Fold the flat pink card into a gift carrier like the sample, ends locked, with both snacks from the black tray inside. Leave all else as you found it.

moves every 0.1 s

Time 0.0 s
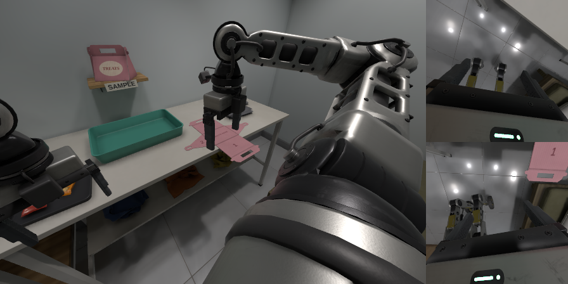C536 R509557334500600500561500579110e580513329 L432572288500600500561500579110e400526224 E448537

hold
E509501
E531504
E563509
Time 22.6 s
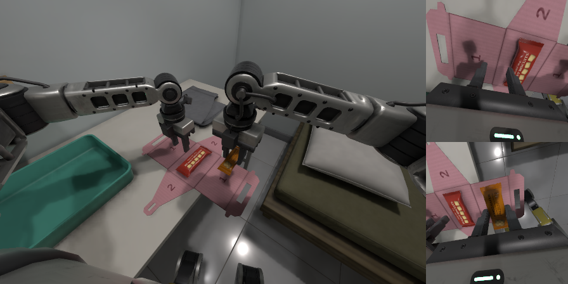C545 R515583315500600500583500444035e579538292 L472596339500600500581500442043e406536306 E511546

R447502526 L456504531500500500495e485496490
R447505525501501501500 L456504531
R455514521501501501500 L459504529500500500495
R468528516501501500500 L464504526
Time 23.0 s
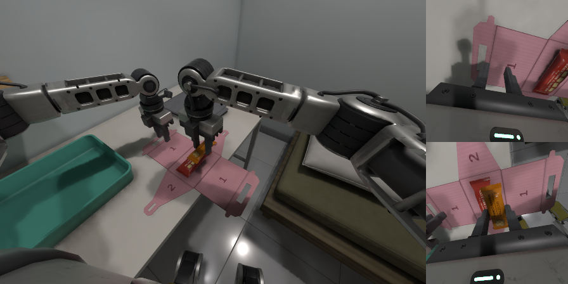C545 R491586327500600499582499443035e556537296 L451598354501600500581499442033e401536303 E511546

R481532510501501500500 L472503521501500501495
R491526506 L481502514
R496519502 L489501508500500500495
R498514501 L495501503500500500500
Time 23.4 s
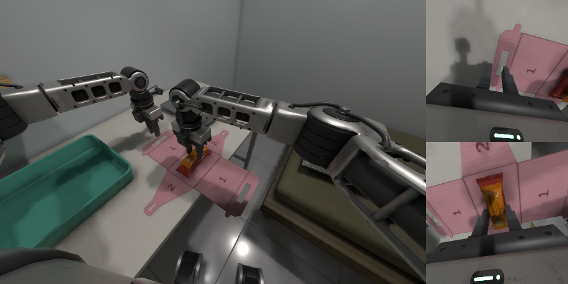C545 R485596330500600500581500442035e548542295 L443599360500600500581500442023e400536302 E511546

R500510500 L498500501
hold
hold
R500501500
hold
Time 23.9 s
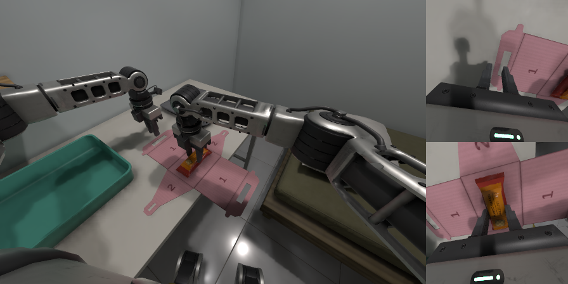C545 R485599330500600500582500442035e548543295 L442599361500600500581500442023e400536302 E511546

R500501500500500500510
R500501500500500500508
hold
hold
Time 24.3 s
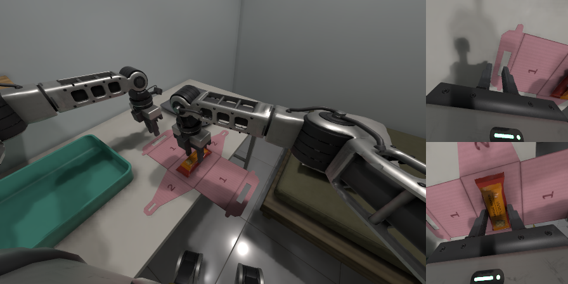C545 R485600330500600500581500442043e548543295 L442599361500600500581500442023e400536302 E511546

R500496500
R500489500
R506484496
R516483489
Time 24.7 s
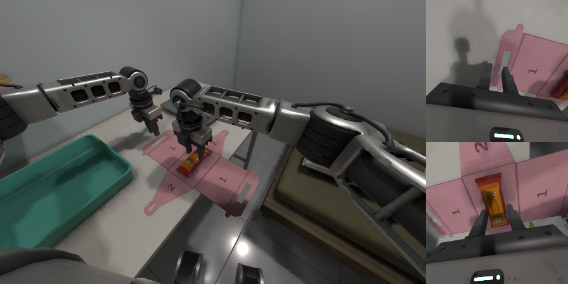C545 R486596329500600500582500442043e550541295 L442599361500600500581500442023e400536302 E511546

R527489481500500500479
R536498475e545508497
R542505470
R544508469
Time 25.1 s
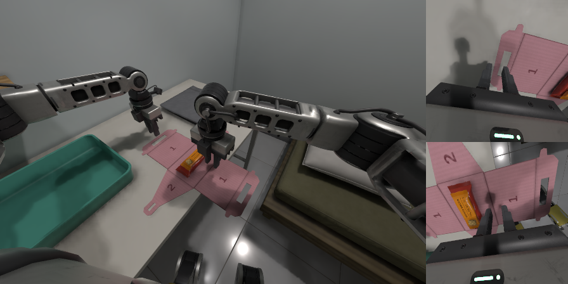C545 R503594317500600501582501442022e568543294 L442599361500600500581500442023e400536302 E511546

R543509469
R543510469
R541510470
R537508473
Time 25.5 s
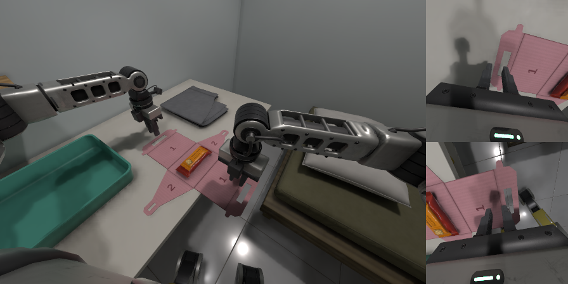C545 R521598304500600501582501442022e588546287 L442599361500600500581500442023e400536302 E511546

R528506480
R519505487
R511503492
R505501496
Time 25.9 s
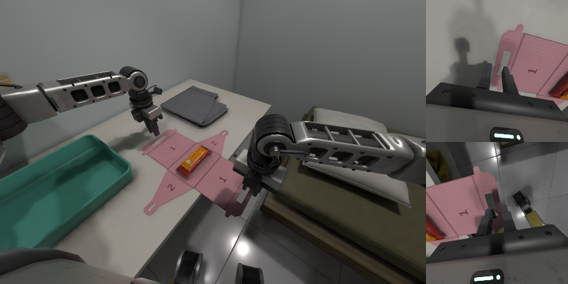C545 R528599299500600501581500442022e598547281 L442599361500600500581500442023e400536302 E511546

hold
hold
R501507498 L501507500
R502513497 L501513499
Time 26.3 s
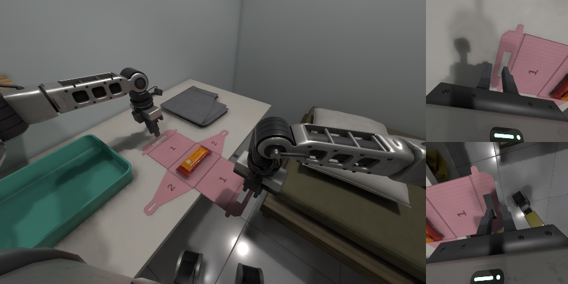C545 R528601298500600500582500442022e598547281 L442601361500600500581500442023e400537302 E511546

R502514497500501500500 L501515499
R501513498 L500512500
R501512499 L500511500
R501509500 L500509500
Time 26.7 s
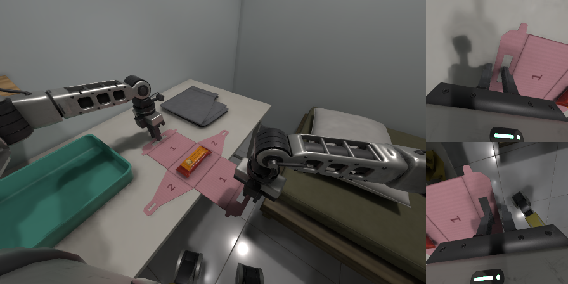C545 R529606298500600500581500441022e599550279 L442606360500600500581500442023e401539302 E511546

R500505500 L500506500
hold
hold
R500500500500500500492 L500503500500500500492
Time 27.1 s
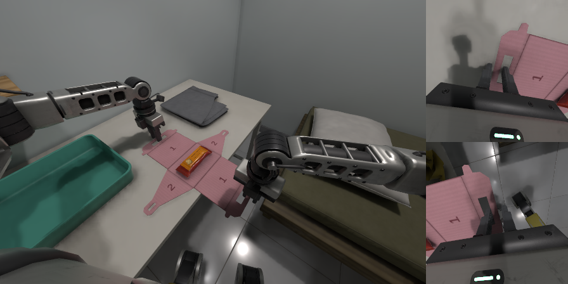C545 R529607298500600500581500441018e599551279 L442607361500600500581500442023e401539302 E511546

hold
R500500501500500500494 L500503500500500500493
hold
R500500500500500500497
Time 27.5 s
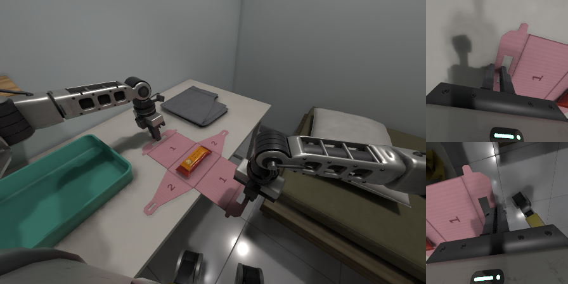C545 R529607298500600500581500441000e599551279 L442606361500600500581500442013e401539302 E511546

R500500500
L499503500500500500495
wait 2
R500500501499500500522
hold
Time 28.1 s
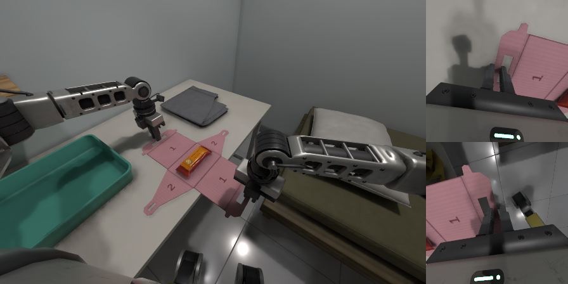C545 R529607298500600500581500441022e599551279 L442606361500600500581500442013e401539302 E511546

R500500500500500500500
hold
hold
hold
R499497501
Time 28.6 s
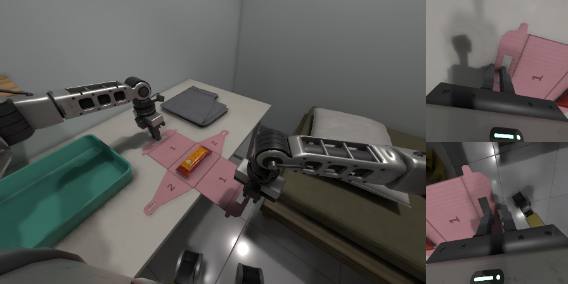C545 R529607298500600500581500441022e599551279 L442606361500600500581500442013e401539302 E511546

R498494501
R497496502
R497500502
R498503502
